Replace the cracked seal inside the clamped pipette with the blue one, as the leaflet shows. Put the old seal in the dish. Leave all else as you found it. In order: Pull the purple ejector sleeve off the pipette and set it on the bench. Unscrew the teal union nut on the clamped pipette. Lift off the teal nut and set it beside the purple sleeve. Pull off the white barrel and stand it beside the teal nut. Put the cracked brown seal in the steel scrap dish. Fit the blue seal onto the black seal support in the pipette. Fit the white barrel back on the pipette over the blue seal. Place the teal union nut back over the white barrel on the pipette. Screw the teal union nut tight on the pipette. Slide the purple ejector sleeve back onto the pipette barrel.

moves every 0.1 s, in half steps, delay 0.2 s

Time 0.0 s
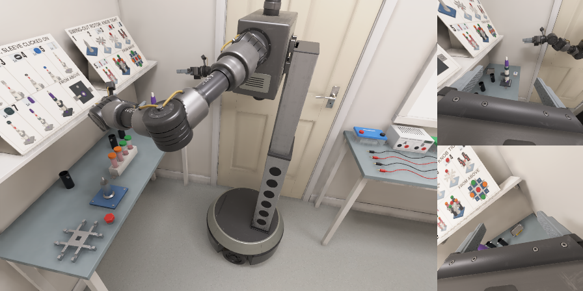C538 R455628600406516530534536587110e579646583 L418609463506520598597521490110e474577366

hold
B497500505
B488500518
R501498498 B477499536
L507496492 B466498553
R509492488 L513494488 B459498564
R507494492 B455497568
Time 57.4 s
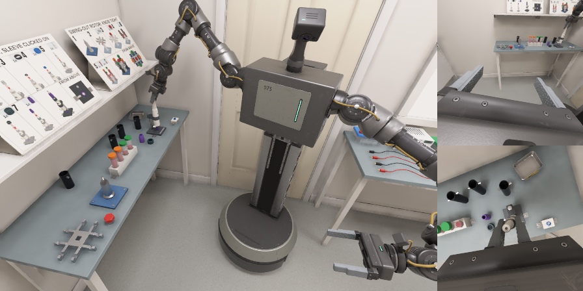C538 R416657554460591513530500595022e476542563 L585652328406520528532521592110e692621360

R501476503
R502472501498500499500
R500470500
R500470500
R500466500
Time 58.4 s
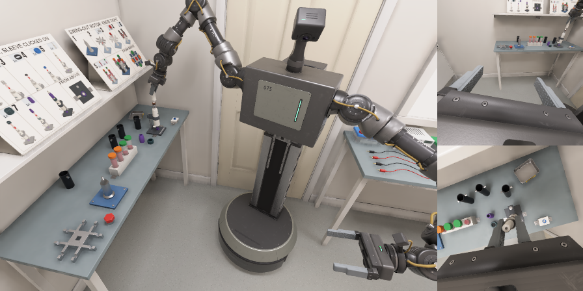C538 R420642553460591512530501595022e486532561 L585652328406520528532521592110e692621360

R516500493
hold
R500500500
hold
hold
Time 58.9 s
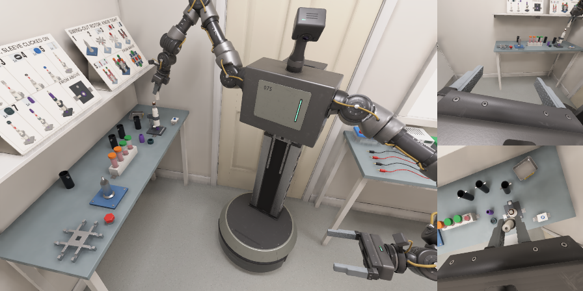C538 R422641552460591513530500595022e488531560 L585652328406520528532521592110e692621360

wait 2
R500516483500498500500
R502536462500494500500
R503562443501492498500
R502578434500490500500
R502592430500486500500
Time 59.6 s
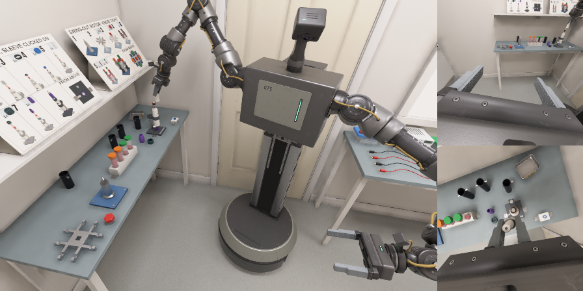C538 R423648546460591511527500596022e481534559 L585652328406520528532521592110e692621360

R501596432500484500500
R504598435500484500500
R505600439500484500500
R503600445500482500500
R502602451498480499500
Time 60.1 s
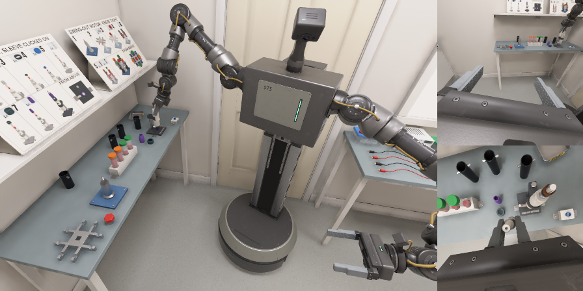C538 R424670530459591507516499599022e460555557 L585652328406520528532521592110e692621360

R501594464499482502500
R501582475499484502500
R501564486500488500500
R500546496
R501530498500498500500
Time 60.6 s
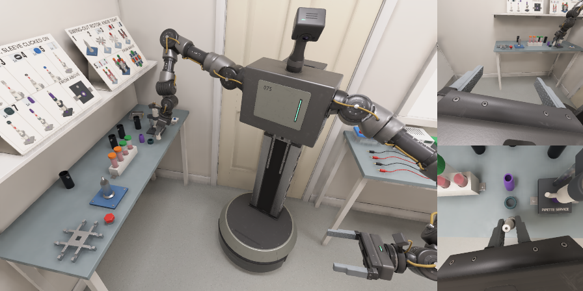C538 R424694520458591500500500600022e450579558 L585652329406520528532521592110e692621360

R500520500
hold
hold
hold
R500502500500500500517
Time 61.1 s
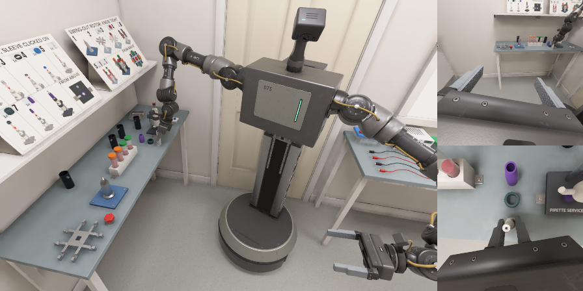C538 R424700520458591500499500600022e449583558 L585652328406520528532521592110e692621360

hold
hold
R500500500
R504498500
R520492499500504500500
R538484502500508500500
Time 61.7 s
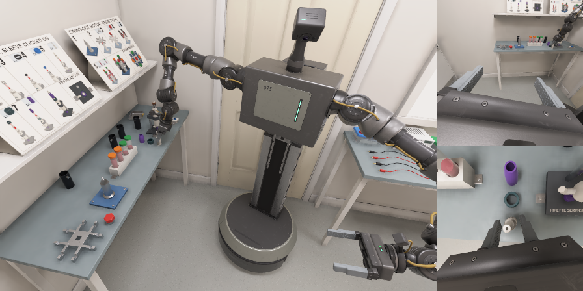C538 R424700520458591500499500600039e449584558 L585652328406520528532521592110e692621360

R552472510500512500500
R558458521500514500500
R547444534500514500500
R530434544500514500488
R506424554500514500500
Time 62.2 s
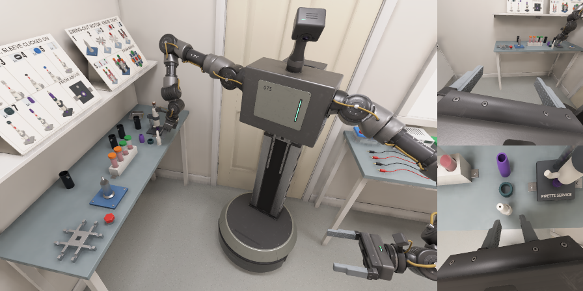C538 R435693523458591503508500600039e451575558 L585652328406520528532521592110e692621360

R487416559500516500500
R471414562500516500500
R462416562500514500500
R456418562500512500500
R456424558500510500500
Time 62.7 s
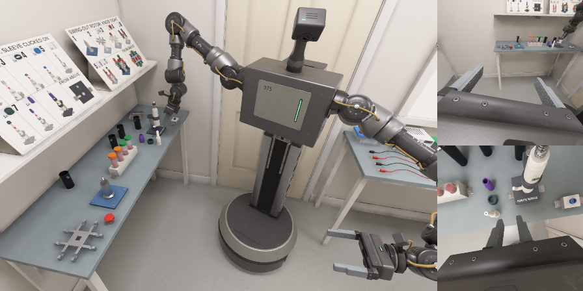C538 R434673537459591509521500598027e465548558 L585652328406520528532521592110e692621360

R460432553501508498500
R468444543500508500500
R477458532
R487472521
R493484512500502500500
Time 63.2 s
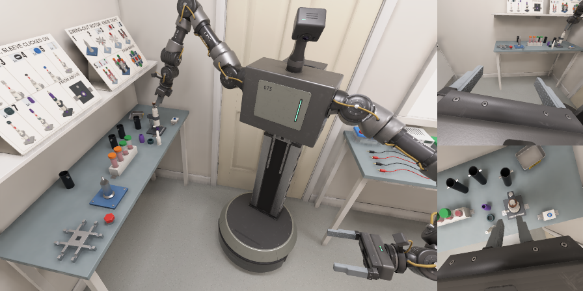C538 R424655550460591512529500596027e477536557 L585652328406520528532521592110e692621360

hold
hold
hold
hold
hold
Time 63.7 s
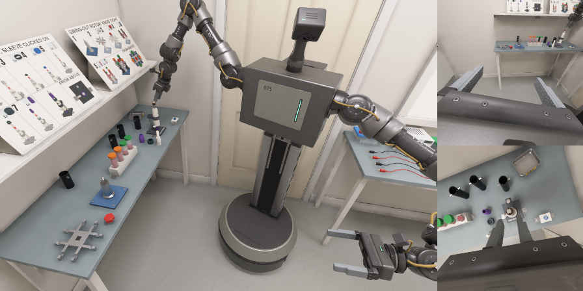C538 R423652552460591512530500595027e478534557 L585652328406520528532521592110e692621360

hold
R490512504
R477524508
R473528509
R476524506
R483518504502500501500
R488510504
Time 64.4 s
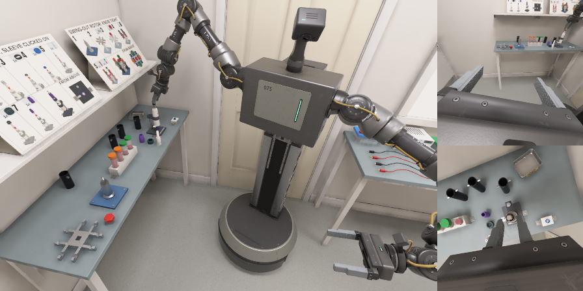C538 R418657554460591512530500595027e474539558 L585652329406520528532521592110e692621360

R493506501
R497502501
hold
R500500500500500500496
R500498500
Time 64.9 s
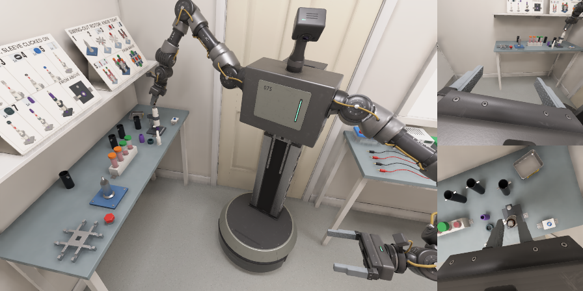C538 R416659554460591513530500595027e472541558 L585652329406520528532521592110e692621360

hold
R500500500500500500496
R500500500
R500500500500500500496
hold
R500500500500500500496
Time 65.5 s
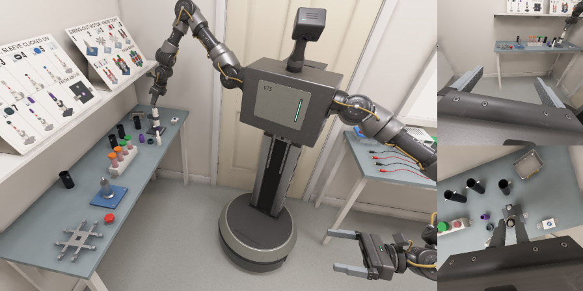C538 R416659554460591513530499595017e472541558 L585652328406520528532521592110e692621360

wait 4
R500486500
R500472500
R500460500
R499460504501500503500e522470489
R499466514502500505500e522476494
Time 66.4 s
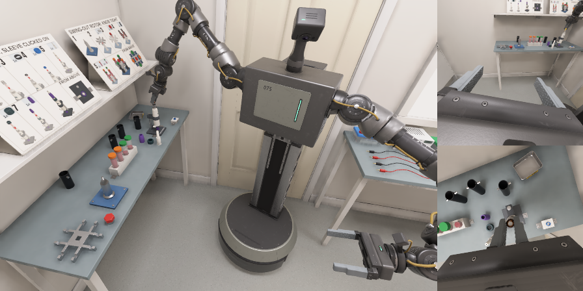C538 R416654554460591513530499595017e475538557 L585652328406520528532521592110e692621360

R498478527501502507500
R494500543501502507500
R489522556503502510500
R482550568504504510500
R474566576506504513500
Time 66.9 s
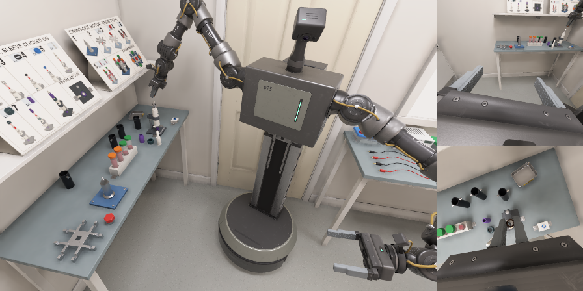C538 R415650561455588515531499595017e479537560 L585652328406520529532521592110e692621360

R466576579506504513500
R463578578505504515500
R457578571506504513500
R448576565506504513500
R438574559504504510500
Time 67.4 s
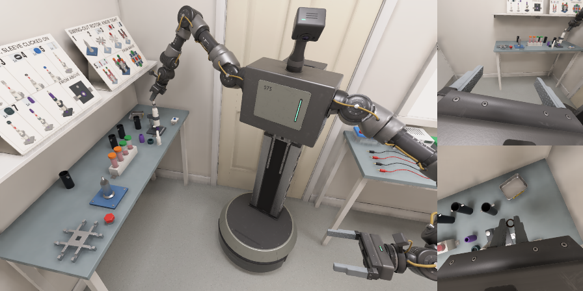C538 R407668580447582520534500594017e471556570 L585652329406520529532521592110e692621360

R429570554504502510500
R419566545503502508500
R414560537503502508500
R421554526501502507500
R433548516502502505500
